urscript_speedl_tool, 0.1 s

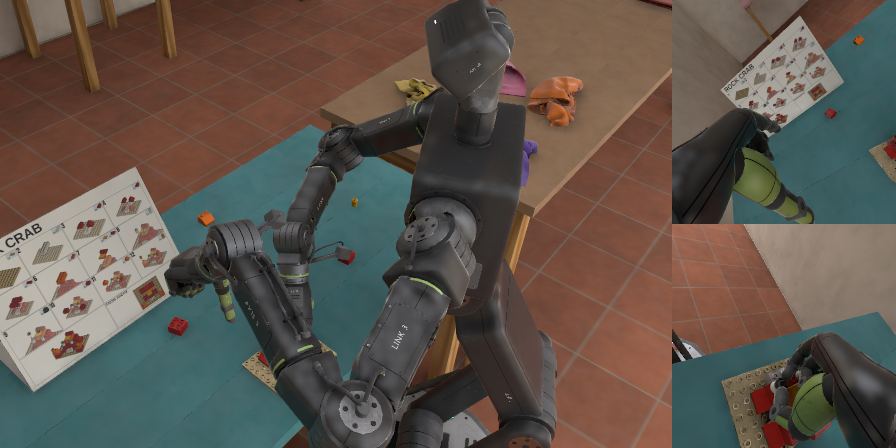R -24 1098 901, 8 100 3, -1 3 -100, 4, tips 18 33 107, 18 58 108, 7 45 63, -10 43 56, -22 42 51. L -188 829 763, 0 100 0, 76 0 -65, 72, tips 15 12 123, 15 -105 124, 6 -44 74, -10 -40 66, -22 -40 59. Base. Camera 1164, 2 65 76, 100 -4 0

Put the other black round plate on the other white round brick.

speedl(in_tool([0.000, 0.005, 0.004, 0.00, 0.00, 0.00]), a=5) # right
rq_move(255) # right
set_thumb([0.000, 0.000, 0.000]) # right
set_index([0.000, 0.000, 0.000]) # right
set_middle([0.000, 0.000, 0.000]) # right
set_ring([0.000, 0.000, 0.000]) # right
set_little([0.000, 0.000, 0.000]) # right
speedl(in_tool([0.000, 0.000, 0.000, 0.00, 0.00, 0.00]), a=5) # left
rq_move(66) # left
set_thumb([0.000, 0.000, 0.000]) # left
set_index([0.000, 0.000, 0.000]) # left
set_middle([0.000, 0.000, 0.000]) # left
set_ring([0.000, 0.000, 0.000]) # left
set_little([0.000, 0.000, 0.000]) # left
set_base([0.000, 0.000, 0.00])
